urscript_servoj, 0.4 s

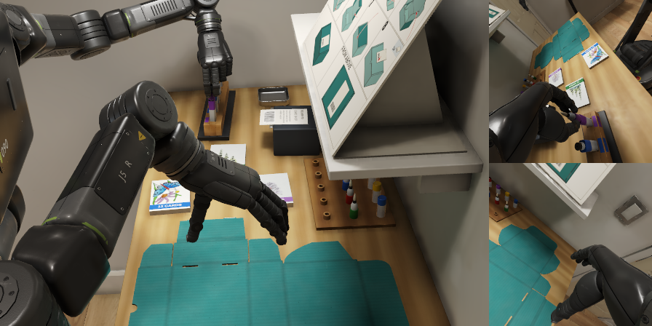R joints 89 60 -78 133 61 -87 72, 408 -199 261, 0 0 -100, 100 0 0, 96, tips 15 -12 123, 21 106 124, 4 106 125, -13 107 122, -28 104 102. L joints 37 62 -15 61 96 -104 -97, 399 520 129, 0 0 -100, -9 100 0, 12, tips 16 -33 124, 23 -60 125, 6 -60 124, -9 -42 56, -22 -42 51. Torso joints 314. Base. Camera 384 -882 807, 5 84 -54, 99 -9 -5
servoj([1.5602, 1.0467, -1.3630, 2.3266, 1.0587, -1.5126, 1.2604]) # right
rq_move(0) # right
set_thumb([0.015, -0.012, 0.123]) # right
set_index([0.021, 0.106, 0.124]) # right
set_middle([0.004, 0.106, 0.125]) # right
set_ring([-0.013, 0.107, 0.122]) # right
set_little([-0.028, 0.104, 0.102]) # right
servoj([0.6375, 1.0853, -0.2691, 1.0570, 1.6813, -1.8161, -1.6874]) # left
rq_move(223) # left
set_thumb([0.016, -0.033, 0.124]) # left
set_index([0.023, -0.060, 0.125]) # left
set_middle([0.006, -0.060, 0.124]) # left
set_ring([-0.009, -0.042, 0.056]) # left
set_little([-0.022, -0.042, 0.051]) # left
set_torso([0.314])
set_base([0.000, 0.000, 0.0000])

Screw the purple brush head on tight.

servoj([1.5613, 1.0473, -1.3618, 2.3262, 1.0607, -1.5127, 1.2595]) # right
servoj([0.1625, 1.2125, 0.0363, 1.3616, 1.7686, -1.3817, -1.1581]) # left
rq_move(193) # left
set_thumb([0.015, -0.028, 0.124]) # left
set_index([0.023, -0.066, 0.125]) # left
set_middle([0.006, -0.066, 0.125]) # left
set_ring([-0.010, -0.041, 0.063]) # left
set_little([-0.022, -0.041, 0.054]) # left
set_base([0.000, 0.000, -0.0002])
